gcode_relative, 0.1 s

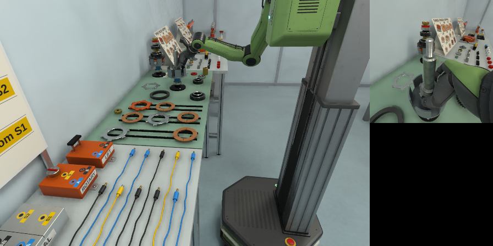R 551 -379 925, 48 17 -86, 29 -96 -3, 33, tips 18 14 125, 16 79 125, 6 45 63, -10 43 55. Base. Camera 273 865 1303, 17 -84 -51, -98 -17 -4

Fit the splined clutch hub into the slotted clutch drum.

G91 G1 X0.0 Y0.0 Z0.0 A0.0 B0.0 C0.0 S44.0
M100 (thumb) -0.5 -9.5 -1.0
M100 (index) 0.0 8.8 0.0
M100 (middle) 0.0 -1.1 5.0
M100 (ring) 0.0 -1.2 4.5
